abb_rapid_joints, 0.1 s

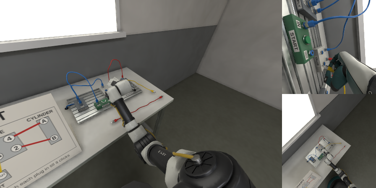R joints 37 10 90 0 -59 -36, 672 -354 83, 42 -52 -74, 88 42 21, 3, tips 19 34 106, 18 59 108, 6 46 62, -10 43 55, -22 43 50. Torso joints 259. Base. Head -41 36. Camera 113 -61 565, 55 -53 -65, -65 -76 7
MoveAbsJ [36.6,10.3,90.4,-0.5,-59.3,-35.8], vmax, fine, tool0;
g_MoveTo 3.3;
Set_thumb [18.5,33.8,105.9];
Set_index [18.2,58.6,108.0];
Set_middle [6.2,45.7,61.7];
Set_ring [-10.0,43.0,55.3];
Set_little [-22.2,42.6,50.0];
Set_torso [258.7];
Set_base [0.0,0.0,0.0];
Set_head [-41.0,35.5];

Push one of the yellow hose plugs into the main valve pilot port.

MoveAbsJ [39.0,6.7,85.3,-6.9,-53.4,-43.4], vmax, fine, tool0;
g_MoveTo 0.0;
Set_thumb [19.4,42.4,102.3];
Set_index [20.6,48.3,102.8];
Set_ring [-10.3,42.8,55.6];
Set_little [-21.9,42.6,49.9];
